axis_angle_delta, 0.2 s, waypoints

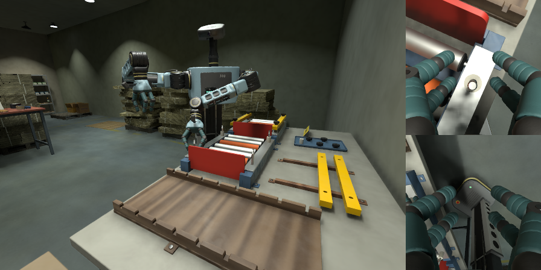R 332 -420 260, 0 0 -100, -78 -63 0, 39, tips 19 -28 131, 19 28 131, -19 28 131, -19 -28 131. L 444 -204 85, 57 -18 -80, -30 -95 0, 43, tips 19 29 131, 19 -30 131, -19 -30 131, -19 30 131. Base. Camera 1243 -313 379, -94 18 -28, 20 98 -3

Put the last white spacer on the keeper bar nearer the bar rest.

right position: 0.0 0.0 0.0; rotation: -0.95 -0.30 0.03 0.3; gripper: 3.9; thumb: 0.0 0.0 0.0; index: 0.0 0.0 0.0; middle: 0.0 0.0 0.0; ring: 0.0 -0.1 0.0
left position: 0.0 0.0 2.0; rotation: 0.23 -0.56 0.79 0.6; gripper: 3.8; thumb: 0.0 -0.4 0.0; index: 0.0 0.4 0.0; middle: 0.0 0.5 0.0; ring: 0.0 -0.5 0.0
base: 0.0 0.1 0.0
